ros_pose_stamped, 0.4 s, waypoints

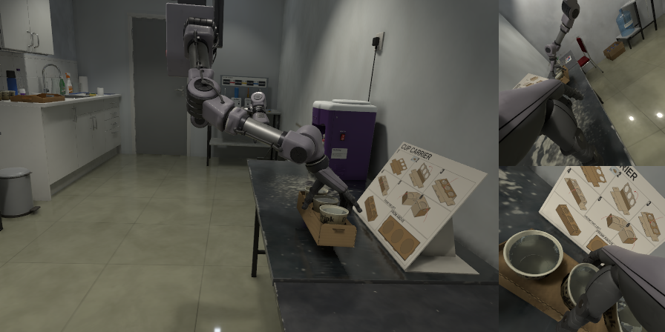R 427 -572 839, -12 0 -99, 99 -4 -12, 95, tips 21 -14 122, 25 97 124, 5 96 124, -15 95 119, -44 121 87. L 301 83 923, 0 -14 -99, 3 99 -14, 71, tips 15 12 123, 26 -105 125, 5 -44 74, -11 -40 66, -27 -37 59. Base. Camera 84 -1445 1192, 12 96 -25, 99 -11 5
right_pose: {position: {x: 0.4267, y: -0.5722, z: 0.8385}, orientation: {x: -0.718, y: -0.693, z: 0.043, w: 0.043}}
right_gripper: {position: 0.0951}
right_thumb: {thumb_x: 0.0207, thumb_y: -0.0138, thumb_z: 0.1224}
right_index: {index_x: 0.0251, index_y: 0.0966, index_z: 0.1236}
right_middle: {middle_x: 0.0050, middle_y: 0.0960, middle_z: 0.1243}
right_ring: {ring_x: -0.0151, ring_y: 0.0947, ring_z: 0.1192}
right_little: {little_x: -0.0440, little_y: 0.1207, little_z: 0.0870}
left_pose: {position: {x: 0.3014, y: 0.0826, z: 0.9234}, orientation: {x: 0.014, y: 0.997, z: -0.071, w: 0.000}}
left_gripper: {position: 0.0713}
left_thumb: {thumb_x: 0.0148, thumb_y: 0.0121, thumb_z: 0.1228}
left_index: {index_x: 0.0259, index_y: -0.1049, index_z: 0.1246}
left_middle: {middle_x: 0.0050, middle_y: -0.0436, middle_z: 0.0739}
left_ring: {ring_x: -0.0113, ring_y: -0.0401, ring_z: 0.0658}
left_little: {little_x: -0.0270, little_y: -0.0373, little_z: 0.0594}
base: {forward: 0.0000, left: 0.0000, turn_left: 0.000}

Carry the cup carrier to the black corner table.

right_pose: {position: {x: 0.4264, y: -0.5728, z: 0.8404}, orientation: {x: -0.718, y: -0.693, z: 0.043, w: 0.043}}
right_gripper: {position: 0.0799}
right_thumb: {thumb_x: 0.0196, thumb_y: -0.0016, thumb_z: 0.1255}
right_index: {index_x: 0.0247, index_y: 0.0929, index_z: 0.1243}
right_middle: {middle_x: 0.0050, middle_y: 0.0890, middle_z: 0.1242}
right_ring: {ring_x: -0.0146, ring_y: 0.0875, ring_z: 0.1193}
right_little: {little_x: -0.0442, little_y: 0.1214, little_z: 0.0861}
left_pose: {position: {x: 0.3009, y: 0.0820, z: 0.9236}, orientation: {x: 0.014, y: 0.997, z: -0.071, w: 0.000}}
left_gripper: {position: 0.0715}
left_thumb: {thumb_x: 0.0152, thumb_y: 0.0117, thumb_z: 0.1227}
left_index: {index_x: 0.0262, index_y: -0.1044, index_z: 0.1246}
left_middle: {middle_x: 0.0050, middle_y: -0.0441, middle_z: 0.0734}
left_ring: {ring_x: -0.0116, ring_y: -0.0402, ring_z: 0.0656}
left_little: {little_x: -0.0271, little_y: -0.0371, little_z: 0.0592}
base: {forward: 0.0209, left: -0.1256, turn_left: -0.001}
